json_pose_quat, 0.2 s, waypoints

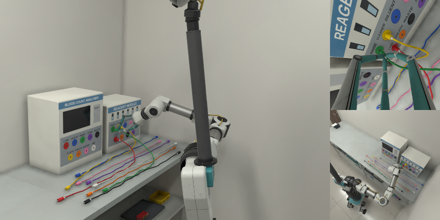R 561 -650 1052, 77 -29 -58, -52 26 -82, 5, tips 0 -7 198, 8 4 199, -8 5 199. Base. Camera -2 1280 1660, 15 -96 -23, -98 -17 6
{"arm": {"position": [0.561, -0.650, 1.052], "rotation": [0.273, -0.483, 0.744, -0.371], "gripper": 0.005, "thumb": [0.000, -0.007, 0.198], "index": [0.008, 0.004, 0.199], "middle": [-0.008, 0.005, 0.199]}, "base": [0.000, 0.000, 0.000]}

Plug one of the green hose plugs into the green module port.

{"arm": {"position": [0.568, -0.653, 1.052], "rotation": [0.273, -0.483, 0.744, -0.372], "gripper": 0.000, "thumb": [0.000, 0.000, 0.195], "index": [-0.005, -0.003, 0.194], "middle": [0.005, -0.002, 0.194]}}
